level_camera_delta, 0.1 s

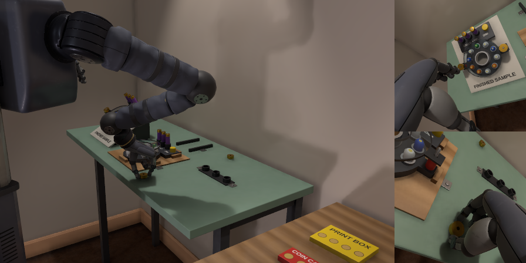R -180 509 1182, 0 100 0, 88 0 48, 15, tips 15 26 124, 16 69 125, 6 44 74, -10 40 66, -21 39 60. L -518 253 1527, 0 100 0, -66 1 -75, 96, tips 15 12 123, 21 -106 124, 4 -106 125, -13 -107 122, -28 -104 102. Base. Camera 526, 0 29 96, 100 -1 0

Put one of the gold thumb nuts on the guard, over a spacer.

R500500500500500500495t500505500i500496500m500500500r501500500l501500500 L500500500 B500500500
